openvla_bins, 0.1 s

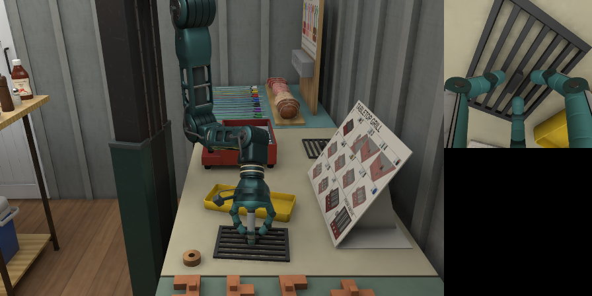R 78 219 1007, 3 92 39, 11 -39 91, 41, tips 0 -28 153, 25 14 152, -25 14 153. Base. Camera 627, -3 -92 -39

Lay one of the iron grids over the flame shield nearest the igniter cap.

128 129 128 128 128 128 70 128 128 128 128 128 128 128 128 128 128 128 128
